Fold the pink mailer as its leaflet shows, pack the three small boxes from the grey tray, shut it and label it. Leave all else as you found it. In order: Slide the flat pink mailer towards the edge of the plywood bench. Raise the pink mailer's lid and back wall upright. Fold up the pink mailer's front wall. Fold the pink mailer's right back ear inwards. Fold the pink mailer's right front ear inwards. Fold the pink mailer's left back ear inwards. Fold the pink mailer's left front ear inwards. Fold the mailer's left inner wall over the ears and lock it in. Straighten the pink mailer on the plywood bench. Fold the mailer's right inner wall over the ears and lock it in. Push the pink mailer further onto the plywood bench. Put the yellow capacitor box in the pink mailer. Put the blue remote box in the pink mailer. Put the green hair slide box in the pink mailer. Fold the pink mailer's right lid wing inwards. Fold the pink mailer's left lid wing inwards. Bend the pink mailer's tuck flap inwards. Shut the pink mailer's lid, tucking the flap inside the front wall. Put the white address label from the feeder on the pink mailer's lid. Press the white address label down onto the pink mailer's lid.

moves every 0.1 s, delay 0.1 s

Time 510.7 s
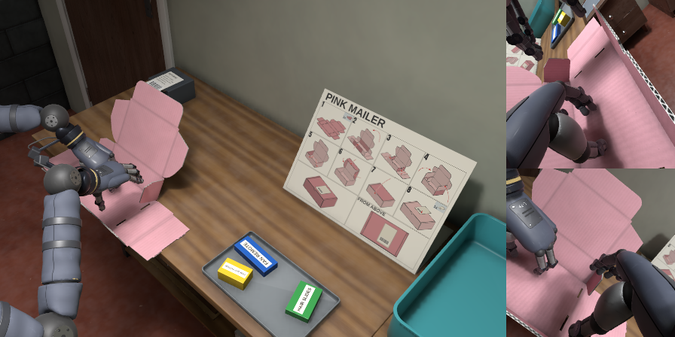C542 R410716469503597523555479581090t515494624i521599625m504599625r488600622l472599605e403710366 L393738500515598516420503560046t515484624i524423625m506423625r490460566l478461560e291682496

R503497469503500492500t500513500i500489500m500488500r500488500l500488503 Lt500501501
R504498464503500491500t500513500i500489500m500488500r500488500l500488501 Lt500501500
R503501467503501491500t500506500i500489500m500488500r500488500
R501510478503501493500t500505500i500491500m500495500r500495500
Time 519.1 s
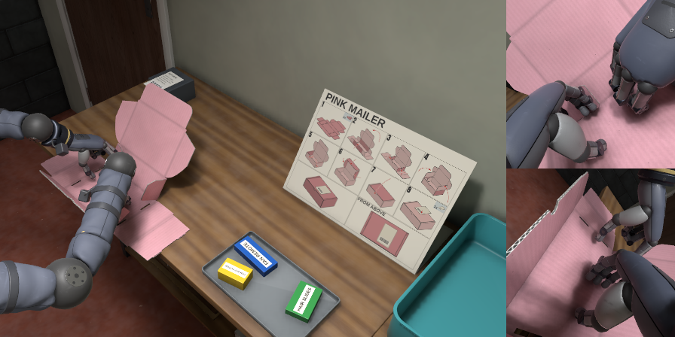C542 R406738487515598517433498574046t515517624i521577625m504577625r488578622l473580609e409695386 L389735509512599496421507440046t515484625i524423626m506423625r490460566l478461560e283680500

Rt502499501
Ri501505501
hold
Rt503499501 L498493505496501505500
L493481508493501509500
L489473505e495478509
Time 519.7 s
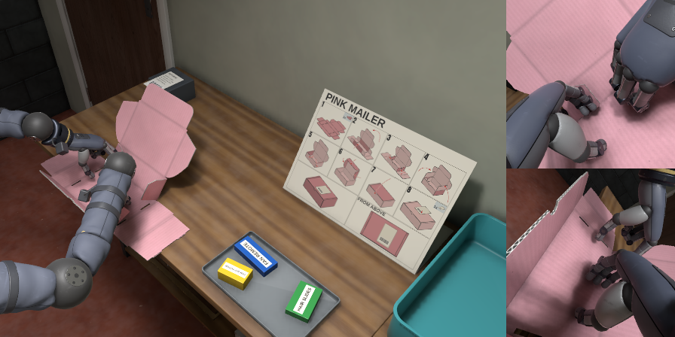C542 R406738487515598516433498574045t515517624i521577625m504577625r488578622l473580609e409695386 L389735509511599496420506440046t515484625i524423626m506423625r490460566l478461560e284678500

L486473499501500499500
L485475495505499493500
L485478492508499489500
L478484490510499488500
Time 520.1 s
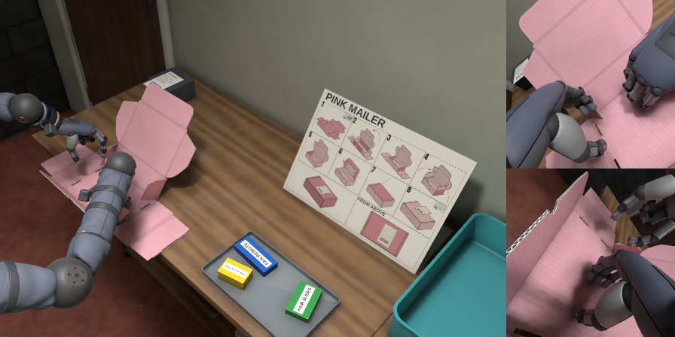C542 R406738487515598516433498574045t515517625i521577625m504577625r488578622l473580609e409695386 L382721510510599494420504440046t515484625i524423626m506422625r490460566l478461560e277672504

Rt502498500 L469489489511499490500
L461494489510499493500
Ri500505501 L456499489509500496500
L457506491508500498500e457499494
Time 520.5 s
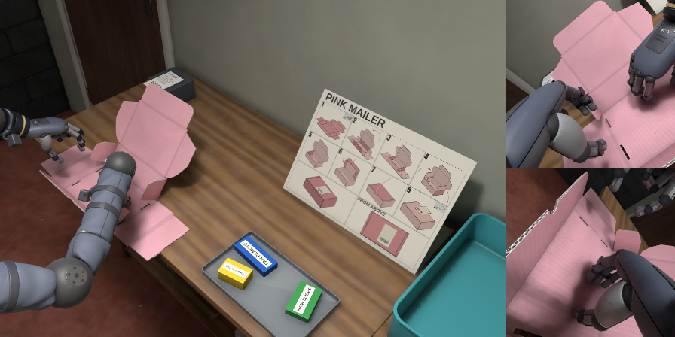C542 R406738487515598516433498574046t515517625i521577625m504577625r488578622l473580609e409695386 L372715506524597509423524441046t515484625i524423626m506422625r490460566l478461560e260674504

L462512492507500498500e463500492
L478521496505500498500e477506492
L494528499502500499500
Ri501506500 L502532502501500499500
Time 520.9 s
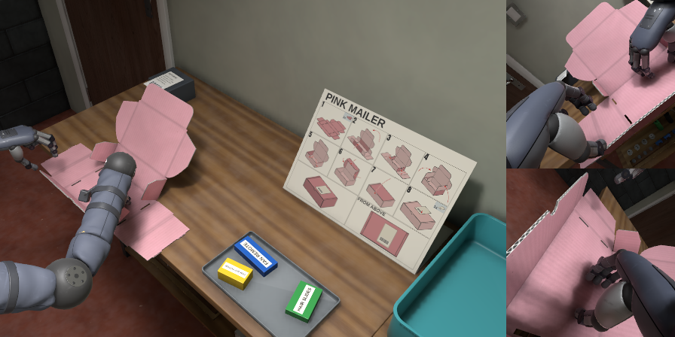C542 R406738487514598517433497574046t515516624i521577626m504577625r488578622l473580609e409695386 L354719502529593521425536444046t515484625i524423626m506422625r490460566l478461560e244675500

Rt503499500 L504531503
L507516508502501497500
Ri500506500 L513496516503502494500
L519487518504503494500
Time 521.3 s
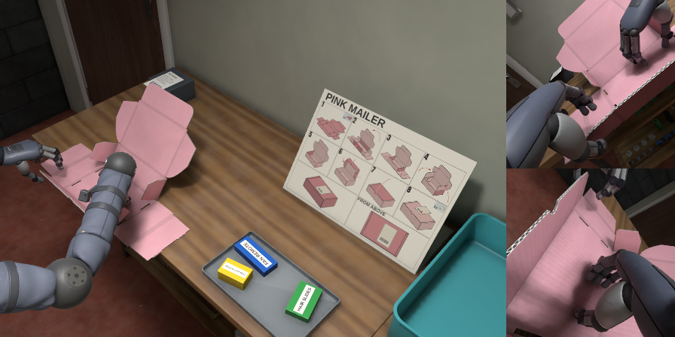C542 R406738487515598517433497574046t515516624i521577625m504577625r488578622l473580609e409695386 L355730503531592523426539446046t515484625i524423626m506422625r490460566l478461560e244681498

L524487516504503495500
L528491509503504496500t500498500e518500505
Rt503498501i501506501 L530495503501505498500
L531500496499506501500t501496499
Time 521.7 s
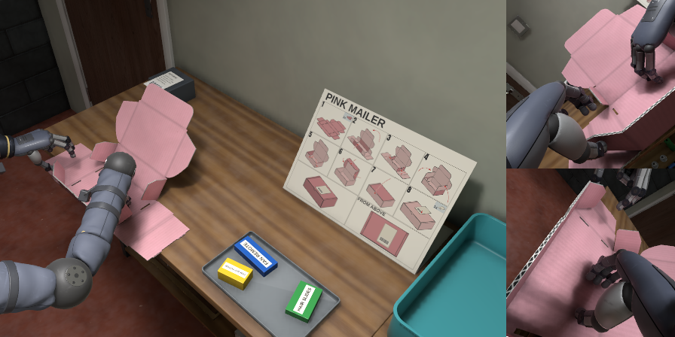C542 R406738487515598516433498574046t515516624i521577625m504577625r488578622l473580609e409695386 L363725509539588526427547451049t515486625i524423626m506422625r490460566l478461560e249681499

L530505491497507504500
Rt503498501 L527509486495507508500t501496499
L523512482494506512500t501497500
L518514480494505513500e532488505
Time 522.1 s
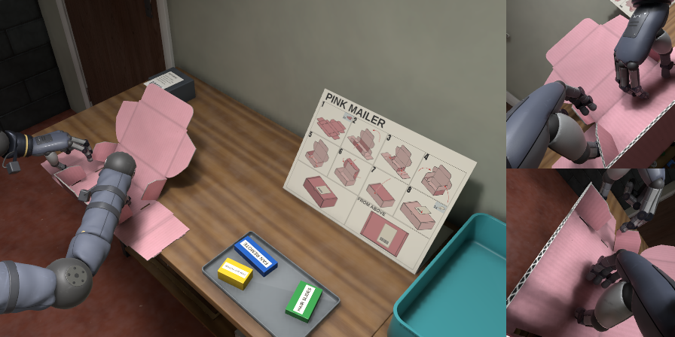C542 R406738487515598516433498574046t515516624i521577625m504577625r488578622l473580609e409695386 L376725506538590521421544457046t514484624i524423626m506422625r490460566l478461560e261680502

L513515481494503513500
L508514485494501512500t502500500
L504513487495500510500
L502509492497500506500t502501501
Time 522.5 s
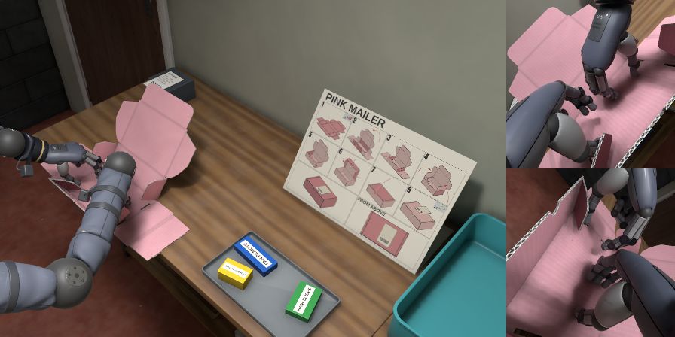C542 R406738487515598516433498574046t515517625i521578625m504577625r488578622l473580609e409695386 L382731497522597510412524460044t514481624i524423626m506422625r490460566l478461560e274676503

L501503498t501502501
L500492509499501501500
L499480518499503501500t500502500
Rt503497500 L503467521500504501500t500502500
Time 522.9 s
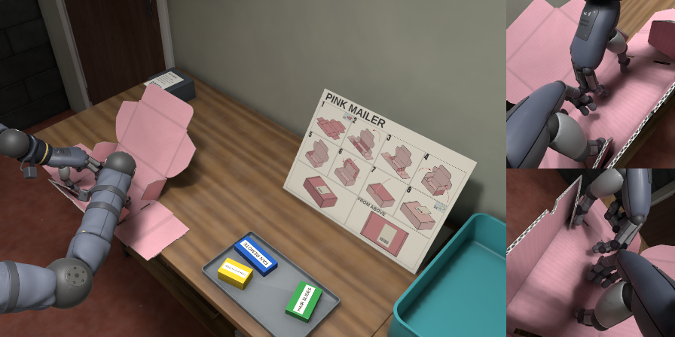C542 R406738487515598516433498574046t515517625i521578625m504577625r488578622l473580609e409695386 L382732494514599506410515460045t516482625i524423626m506422625r490460566l478461560e276675503

L507459520500504501500e502470507
L494465519499501501500t499500500
L473479519499497501500
L456493517499494502500
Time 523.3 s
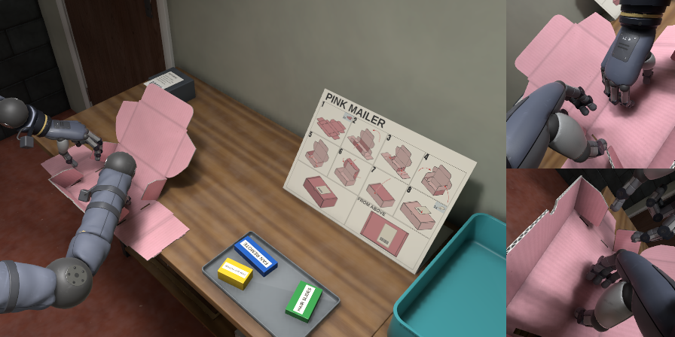C542 R406738487514598517433497574046t515517624i521578625m504577625r488578622l473580609e409695386 L381717503513599505408514463046t516484625i524423626m506422625r490460566l478461560e273664506

Ri500505501 L450500516499493502500
L449503515499493502500e452493497
L449503514499493502500e452491494
L449504514499493502500
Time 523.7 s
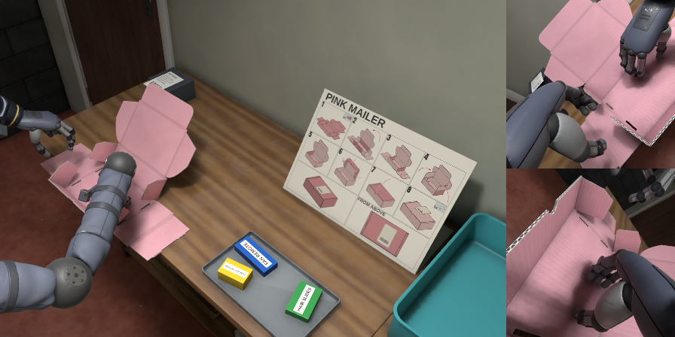C542 R406738487514598517433497574046t515516624i521577626m504577625r488578622l473580609e409695386 L360715509510599505412512454046t515483625i524423626m506422625r490460566l478461560e254661506

L450504514499493502500
L467503510
Ri500506500 L488502505499499501500
hold
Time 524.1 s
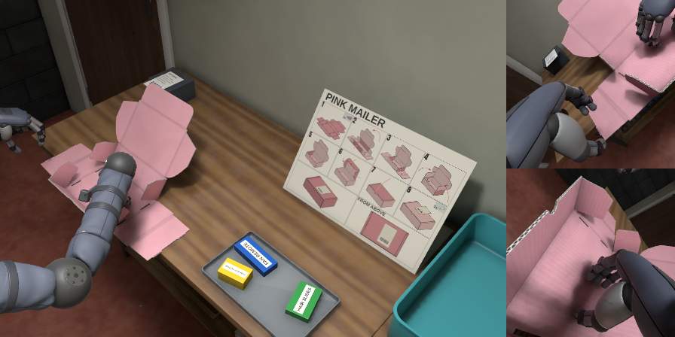C542 R406738487514598517433497574046t515516624i521577626m504577625r488578622l473580609e409695386 L341716514508600506416510447046t515483625i524423626m506422625r490460566l478461560e236658502

hold
L502501501
hold
hold
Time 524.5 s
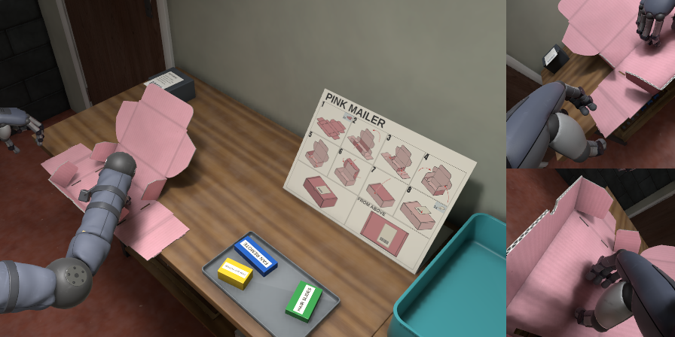C542 R406738487515598517433497574046t515516624i521578625m504577625r488578622l473580609e409695386 L340716514508600505416509447046t515483625i524423626m506422625r490460566l478461560e235658502

hold
Ri501505500
Rt504498501
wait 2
Lt502499500i500498500
